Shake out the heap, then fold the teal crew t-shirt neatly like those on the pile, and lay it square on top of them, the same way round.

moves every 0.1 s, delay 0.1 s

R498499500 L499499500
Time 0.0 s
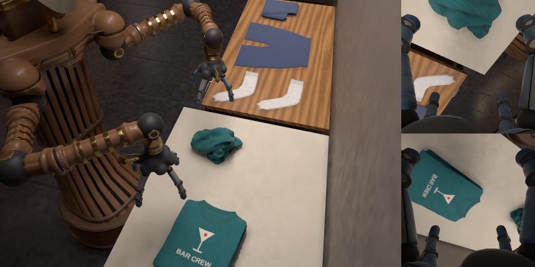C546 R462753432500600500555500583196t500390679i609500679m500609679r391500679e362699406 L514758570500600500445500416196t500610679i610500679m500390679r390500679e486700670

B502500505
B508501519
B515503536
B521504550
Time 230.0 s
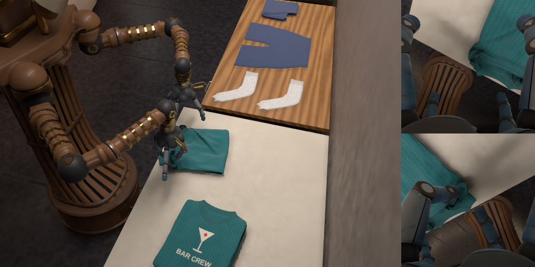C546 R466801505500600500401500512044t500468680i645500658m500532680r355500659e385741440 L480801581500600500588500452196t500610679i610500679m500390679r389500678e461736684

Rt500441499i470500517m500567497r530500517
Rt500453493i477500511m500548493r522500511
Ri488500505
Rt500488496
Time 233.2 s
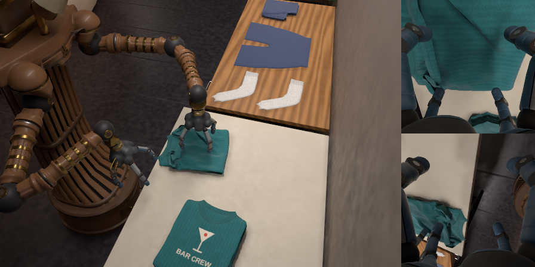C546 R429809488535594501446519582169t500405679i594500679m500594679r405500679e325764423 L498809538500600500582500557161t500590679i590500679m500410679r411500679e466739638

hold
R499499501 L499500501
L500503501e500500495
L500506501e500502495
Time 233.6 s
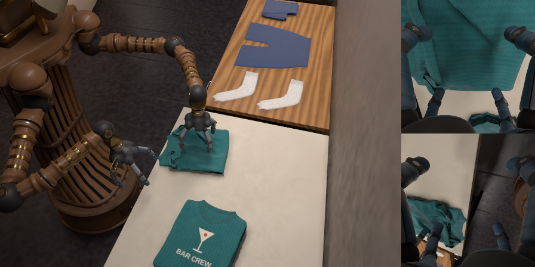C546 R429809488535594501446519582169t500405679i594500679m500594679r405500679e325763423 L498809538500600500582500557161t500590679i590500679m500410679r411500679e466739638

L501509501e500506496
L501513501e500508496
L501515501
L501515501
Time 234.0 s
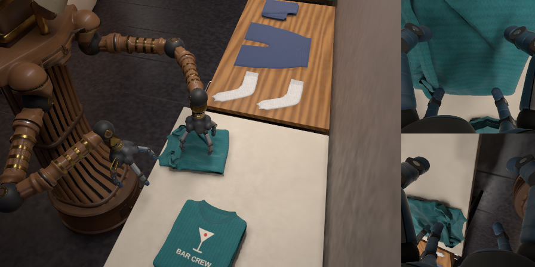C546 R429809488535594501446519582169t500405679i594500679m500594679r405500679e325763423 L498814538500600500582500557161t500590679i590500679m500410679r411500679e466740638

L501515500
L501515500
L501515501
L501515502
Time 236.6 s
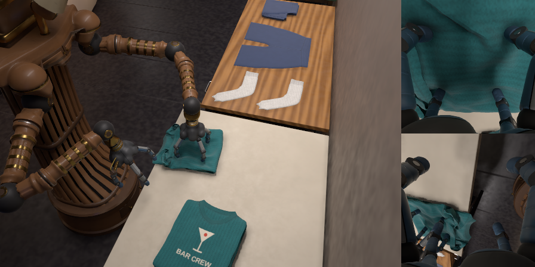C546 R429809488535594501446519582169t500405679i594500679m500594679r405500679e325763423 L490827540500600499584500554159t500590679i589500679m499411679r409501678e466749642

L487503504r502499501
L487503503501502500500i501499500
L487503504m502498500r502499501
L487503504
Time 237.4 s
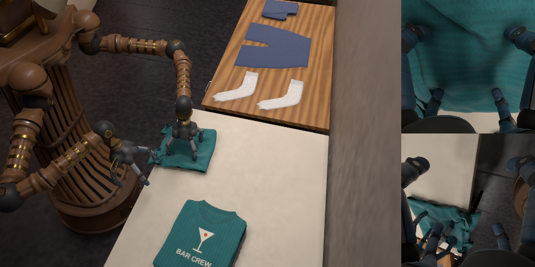C546 R428809488535594501446519582169t500405679i594500679m500594679r405500679e325763423 L480827542500600499586500551161t500589679i590500679m501409679r410500679e466748645

L487503503
L487503504501502500500i500500499
L488503504
L490503504m500499500
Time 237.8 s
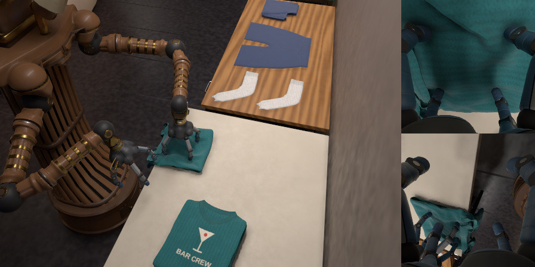C546 R428809488535594501446519582169t500405679i594500679m500594679r405500679e325763423 L476827543500600499587500549160t500589679i590500679m501410679r410500679e466749647

L492503503501501500500m499500500
L494503502
hold
L498503502m501500500r502499500
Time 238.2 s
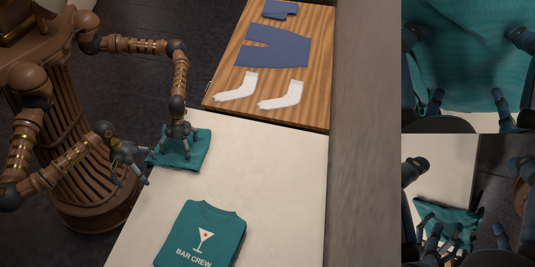C546 R428809488535594501446519582169t500405679i594500679m500594679r405500679e325763423 L473827543500600499588500548160t500590679i590500678m500410679r410500679e466749648

hold
Lt500500501
Li501500500
Li501500501
hold
Lt500500499i500500501
Lm501499500
hold
Lm501499501
R499498501 L498502502
R499493501e501493500 L498497502t500499500e500493497
R500485501e502485500 L499489502e500485497
R499478501e502480500 L499480501m501500500e500480497
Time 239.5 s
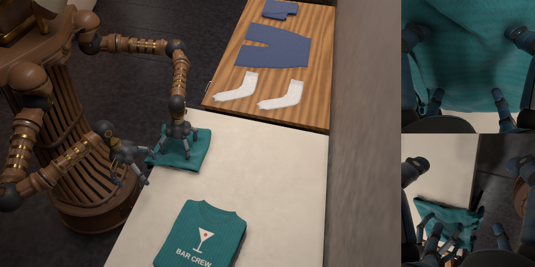C546 R428807488535594501446519582169t500405679i594500679m500594679r405500679e325762423 L473827543500600500588500548161t500590679i590500679m500410679r410500679e466748648

R499474502e503479500 L499474501e500479498
R499475501e503479500 L499474501m500501499r499501500e500479498
R499480501e502482500 L499480501e500482498
R500484501e501485500 L499484501m499500500e500485498
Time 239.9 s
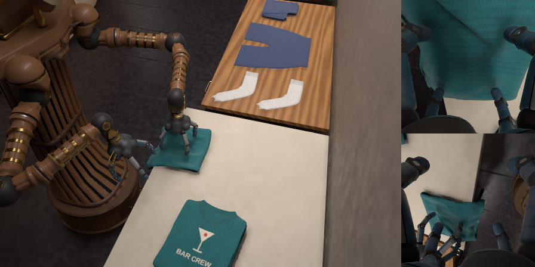C546 R428797488535594501446519582169t500405679i594500679m500594679r405500679e325752423 L473817544500600500588500548160t500589679i590500679m501410679r412499679e466738647

R500483501e502484501 L500483501m499500500e500484499
R499480501e502482500 L500481501e499482498
R499482502e501484500 L499482501e500484499
R499483502e501484501 L499482501e500485499
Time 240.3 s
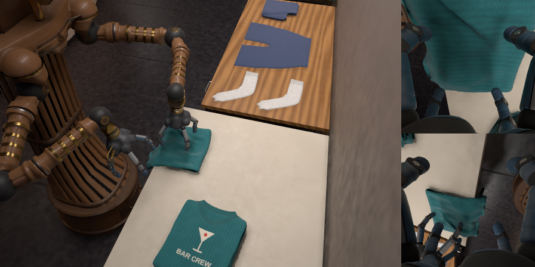C546 R429789488534594501446519582169t500405679i594500679m500594679r405500679e325744423 L473809543500600500588500548160t500589679i590500679m500410679r411500679e466730647

R499481501e501482501 L499481501e500482499
R499483501e500483501 L499484501e500483499
R499491501e501490501 L499491501e500490499
hold
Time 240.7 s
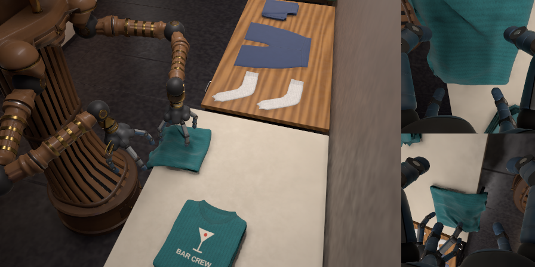C546 R428782488535594501446519582169t500405679i594500679m500594679r405500679e325736423 L473801543500600500588500548160t500589679i590500679m500410679r411500679e466722647

R500499501
hold
hold
hold
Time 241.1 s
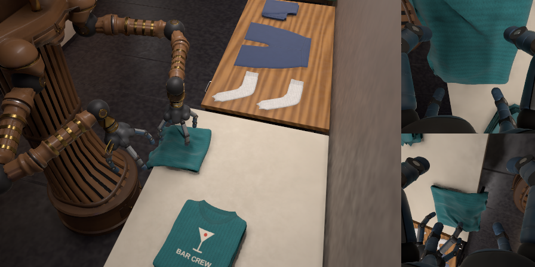C546 R429781488534594501446519582169t500405679i594500679m500594679r405500679e325736423 L473801543500600500588500548160t500589679i590500679m500410679r411500679e466721647

B498500500
B489497498
B475492495
B463488493
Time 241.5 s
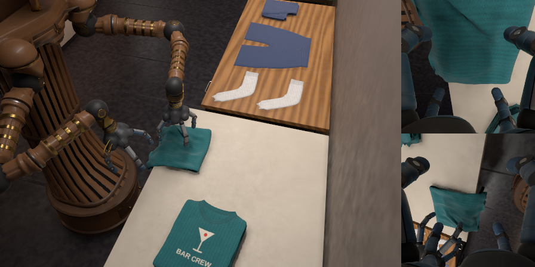C546 R426782488534594501446518582169t500405679i594500679m500594679r405500679e323736423 L470802543499600500588500548160t500589679i590500679m500410679r411500679e464721647

B458486492
B461487492
B472491494
B488497498
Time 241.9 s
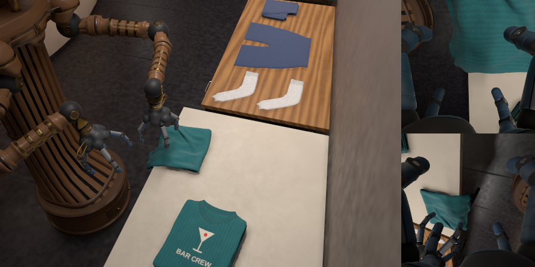C546 R402780484535594500448519583169t500405679i594500679m500594679r405500679e300736422 L448800538501600501589499545160t500589679i590500679m500410679r411500679e447721643

R507502503500500501500
hold
hold
hold
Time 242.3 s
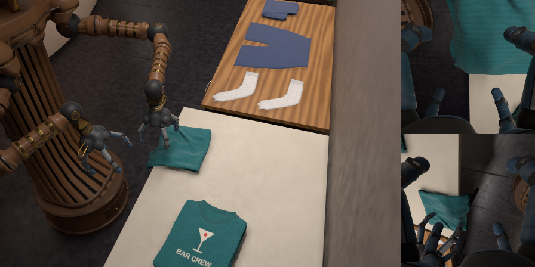C546 R404782485534594501448518583169t500405679i594500679m500594679r405500679e298736422 L450802539499600500589500546160t500589679i590500679m500410679r411500679e444721642

hold
hold
hold
hold
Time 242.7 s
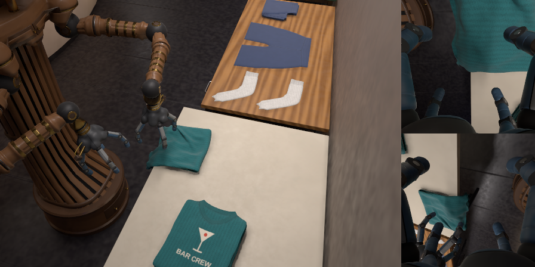C546 R402781484535594501448519584169t500405679i594500679m500594679r405500679e297736422 L448801538500600500589500545160t500589679i590500679m500410679r411500679e445721642

hold
R499504502t500504500i498500500m500498500r502500500 L496499507499500499500
R499510503500501499500t500505500i495500500m500496500r504500500 L493499515498500497500
R500518506 L490500524497500495500
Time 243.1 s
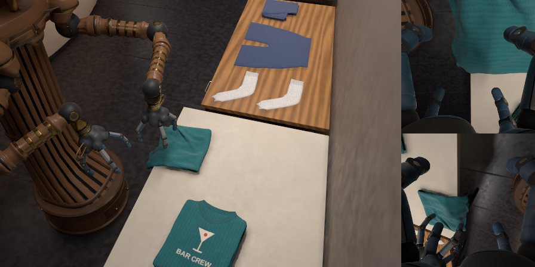C546 R403783484535594501448518584167t500407679i594500679m500593679r406500679e297736422 L448801540501600500589499545160t500589679i590500679m500410679r411500679e445721644

R501525508500501498500t500501500m500497500 L488502532495500493500
R502530509500502498500t500508500i488500501m500487501r513500501 L487504536495500492500e497501542
R502531511500502498500t500499500i499500500m500499500r501500500 L486505537495500492500e495501541
R503530512500502497500t500504501i491500501m500491501r509500501 L486507535494500492500e493502541
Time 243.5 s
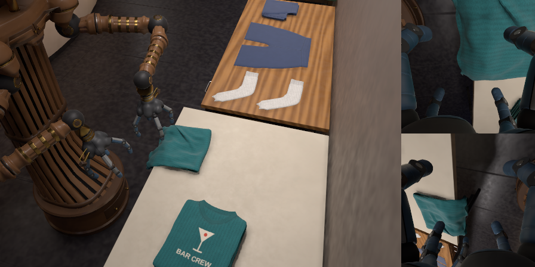C546 R404795487537593500451519585153t500413679i585500679m500585679r414500680e296745424 L443802554513599492589492546160t500589679i590500679m500410679r411500679e444721660

R503529513t500496499i506500499m500506499r495500499 L487508533495500492500
R503527514499502498500t500498499 L488508529495500492500
R503526514499502498500 L489510526495500492500
R503525515500502498500t500499500 L490511522495500492500
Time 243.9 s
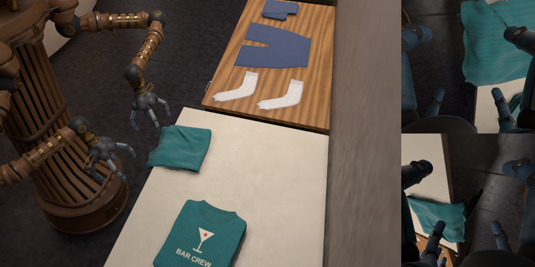C546 R405808493540592499454521586158t500410679i588500679m500588679r412500679e297755428 L438806567526595484587485547160t500589679i590500679m500410679r411500679e440723678

R503524516500501497500i501500500m500501500 L491511518495500491500
R503523517498501493500 L492512515496500489500
R503522518497500489500 L492513513496500488500
R503521520496500487500 L492516513496500487500
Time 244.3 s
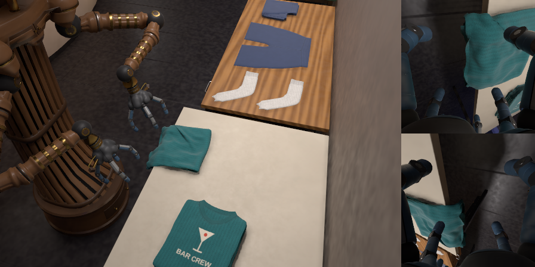C546 R408819500547588497457526587160t500410679i590500679m500590679r411500679e298764432 L435811574540589477584475548160t500589679i590500679m500410679r411500679e436729688

R503520522496500487500 L492518512496500487500
R503520524496500487500 L493520511496500487500
R503519525496500487500 L494522510497500487500
R504518526496500487500e492531524 L494523509497500487500
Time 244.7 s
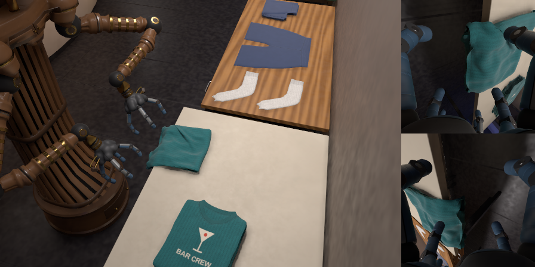C546 R410829509563577492463539584160t500410679i590500679m500590679r411500679e294777439 L433819579556578472578462550160t500589679i590500679m500410679r411500679e433739692

R504518527497500487500 L494525508496500487500
R504518529497500487500 L494527507496500487500
R504516530496500487500 L495528506496500487500
R504514529496500488500 L496527504496500488500
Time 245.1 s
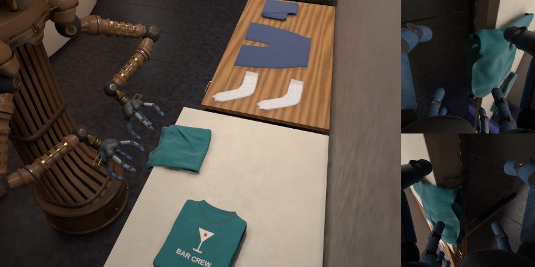C546 R413836522577563488472550582160t500410679i590500679m500590679r411500679e291790450 L431831582570563467569450552160t500589679i590500679m500410679r411500679e429751692

R504512527497500490500e501523524 L497525503497499489500
R503509521498500492500 L498519502498500492500
R501505514499500494500 L499512501498500495500
R500502507 L499506500
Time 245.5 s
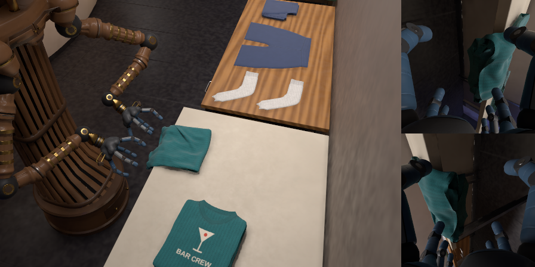C546 R415841532585551485480557580160t500410679i590500679m500590679r411500679e292799460 L431840583579551465561443555160t500589679i590500679m500410679r411500679e425763689

L499501500500500499500
hold
hold
hold
hold
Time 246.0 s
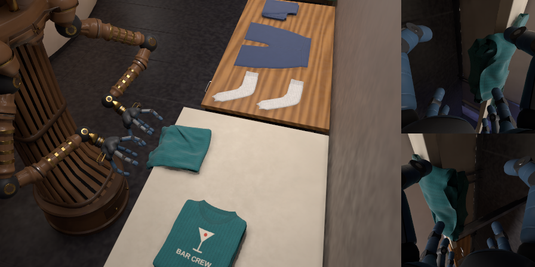C546 R415841533585550485480557580160t500410679i590500679m500590679r411500679e292800461 L430841583579550465560443555160t500589679i590500679m500410679r411500679e424764689

hold
R499500499
L499500500
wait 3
R501499500 L500499500 B499500500
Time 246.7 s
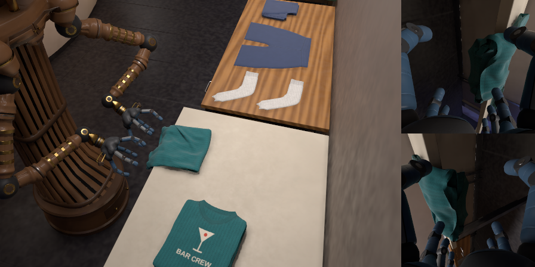C546 R415841533585550485480557580160t500410679i590500679m500590679r411500679e292800461 L430841583579550465560443555160t500589679i590500679m500410679r411500679e424764689

R503499500 L502499500 B497500500
R504500499 L505499499 B495500500
R506499498 L507499498 B492500500
R508499497 L508499497 B489500500
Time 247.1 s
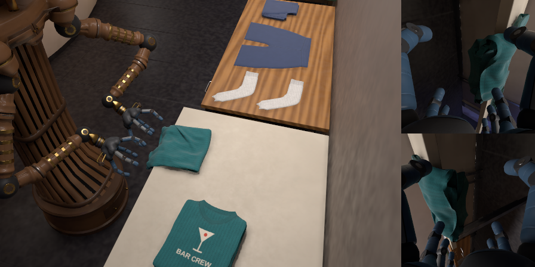C546 R416841533585550485480557580160t500410679i590500679m500590679r411500679e291800461 L431841583579550465560443555160t500589679i590500679m500410679r411500679e423764689

R510499497 L510499497 B488500500
R512499497 L511499497 B487500500
R513499497e505504504 L513500496 B486500500
R513499496e504504505 L513499496 B486500500
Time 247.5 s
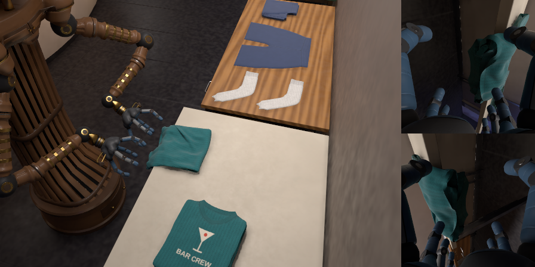C546 R416841533585550485480557579160t500410679i590500679m500590679r411500679e289801463 L431841583579550465560443555160t500589679i590500679m500410679r411500679e419762691

R512499496 L512499496 B486500500
R511499497 L511499497 B487500500
R510500497 L510499497 B488500500
R508500497 L509499497 B490500500
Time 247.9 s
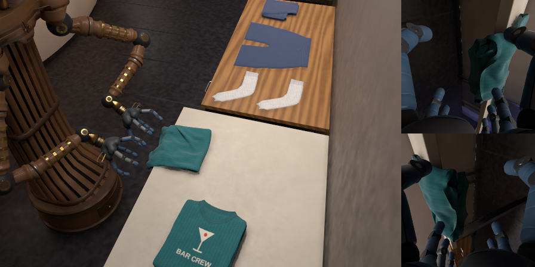C546 R415841533585550485480557580160t500410679i590500679m500590679r411500679e285802466 L430841583579550465560443555160t500589679i590500679m500410679r411500679e414760692

R506499498 L506499498 B492500500
R504499499 L504499499 B495500500
hold
L500500500
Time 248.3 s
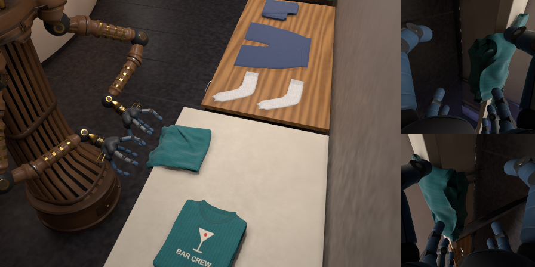C546 R415841533585550485480557580160t500410679i590500679m500590679r411500679e283802468 L430841583579550465560442555160t500589679i590500679m500410679r411500679e412759693

hold
hold
hold
R499500500 L499500500
R499505500e501506500 L499505500e500505500
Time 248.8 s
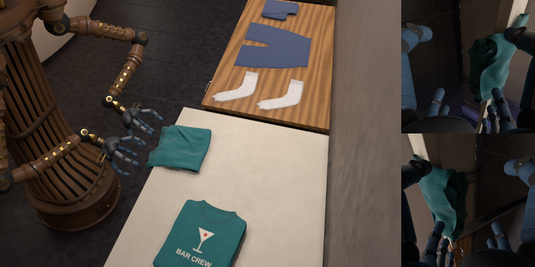C546 R415841533585550485480557580160t500410679i590500679m500590679r411500679e283802468 L430841583579550465560443555160t500589679i590500679m500410679r411500679e412759693

R499512500e501514500 L499512500e500513500
R500519500e501520501 L500519500e500519500
R500524500e501521501 L500524500e499522499
R499523501e501520501 L499523501e499522499
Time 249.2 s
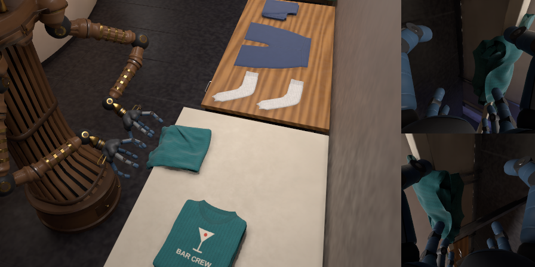C546 R415847533585550485480557580160t500410679i590500679m500590679r411500679e283807468 L431847583579550465561443555160t500589679i590500679m500410679r411500679e411764693

R499519501e501520500 L499519501e500520500
R499520501e501521500 L499520500e500520499
R499520500e501521500 L499520500e500520499
R499519500e500520500 L499519500e500520500
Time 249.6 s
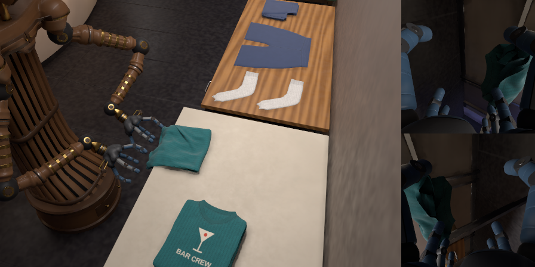C546 R415857533585550485480557580160t500410679i590500679m500590679r411500679e284817468 L430857583579550465560443555160t500589679i590500679m500410679r411500679e411774692

R499518500e501520500 L500518500e500519500
R499515500e501520500 L500515500e501517500
R499509500e501516500 L499509500e502512501
hold
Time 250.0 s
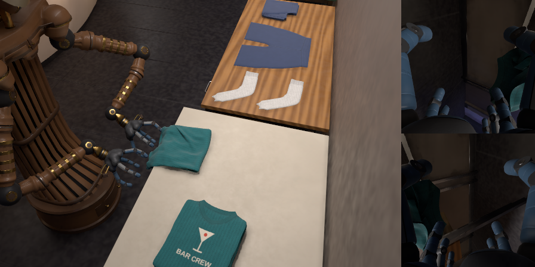C546 R415865533585550485480557580160t500410679i590500679m500590679r411500679e283825468 L431865583579550465560443555160t500589679i590500679m500410679r411500679e411783692

hold
hold
hold
hold
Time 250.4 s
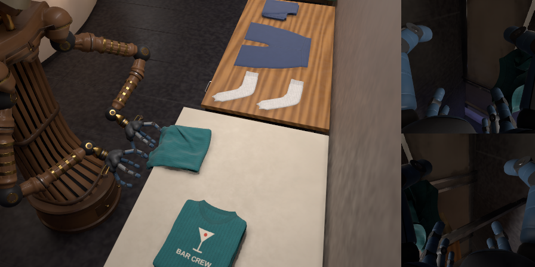C546 R415866533585550485480557580160t500410679i590500679m500590679r411500679e283827468 L430866583579550465561443555160t500589679i590500679m500410679r411500679e412784693

R502500500499500498500t500506500i494500500m500495500r505500500 L501499500499500498500t500495500i496500499m500505500r505500500
R504500500499500495500t500512500i489500500m500489500r511500500 L503500498498500495500t500489500i491500499m500511500r510500500
R507500501498500491500t500512500i487500500m500488500r512500500 L506500497498500492500t500489500i489500500m500512500r512500500
R509501501497499489500t500508500i487500500m500488500r512500500 L508500496497501489500t500492500i488500500m500512500r512500500
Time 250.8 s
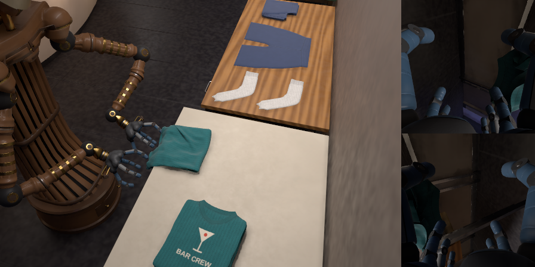C546 R417866533588545484484559579146t500418679i583500679m500583679r417500679e283828468 L432866582582545464558441556146t500582679i584500679m500417679r417500679e411785692

R510501500496499487500t500504500i487500500m500488500r512500500 L509501495496501487500t500496500i487500500m500512500r512500500
R510501500496499485500t500503500i495500500m500489500r510500500 L508502494495501486500t500497500i488500500m500511500r511500500
R510501502496499485500t500505500i495500500m500495500r505500500 L507501495495501485500t500495500i495500500m500505500r505500500
R509501502495499486500t500507500i497500500m500496500r504500500e497510515 L506501495495501485500t500493500i496500500m500504500r504500500
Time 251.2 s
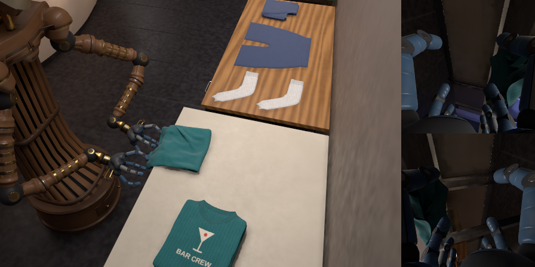C546 R422866533595525484495566575126t500424679i571500679m500570679r430500679e282830472 L436866580588526460546434559126t500576679i570500679m500430679r430500679e410791688

R508502501495499486500t500504500r502500500 L507501494495501485500t500496500
R508501501496499485500t500505500 L506501494496501486500t500495500e489521491
R507501501496498485500t500502500i496500500m500496500r504500500 L505501495496501486500t500498500i496500500m500504500r504500500e483526498
R506501501496498485500t500506499i490500499m500490499r510500499 L505501495495501485500t500493500i490500499m500510499r510500499e480528500
